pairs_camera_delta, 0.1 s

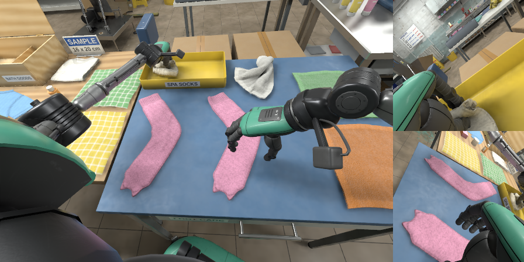R 126 47 419, 7 61 79, -91 -28 30, 63, tips 15 7 124, 21 86 125, 4 86 125, -12 86 122, -28 90 109. L -120 -303 785, 10 22 97, -3 97 -22, 9, tips 15 -26 124, 22 -50 125, 6 -51 127, -13 -50 123, -28 -49 109. Base. Head 29 45. Camera 1271, -7 -61 -79

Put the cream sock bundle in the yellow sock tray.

R: position x=+0 y=-1 z=+1 rotation rx=-0.1 ry=+0.0 rz=+0.0 grip=-1 thumb thumb_x=+0 thumb_y=+0 thumb_z=+0 index index_x=+0 index_y=+0 index_z=+0 middle middle_x=+0 middle_y=+1 middle_z=+0 ring ring_x=+0 ring_y=-1 ring_z=+1 little little_x=+0 little_y=+0 little_z=+0 | L: position x=-1 y=-1 z=-1 rotation rx=-0.2 ry=+0.1 rz=-0.2 grip=-9 thumb thumb_x=+1 thumb_y=-11 thumb_z=-3 index index_x=-1 index_y=-7 index_z=-1 middle middle_x=-2 middle_y=-10 middle_z=-2 ring ring_x=-1 ring_y=-18 ring_z=+1 little little_x=-2 little_y=-18 little_z=+2 | base forward=+0 left=+0 turn_left=+0.0
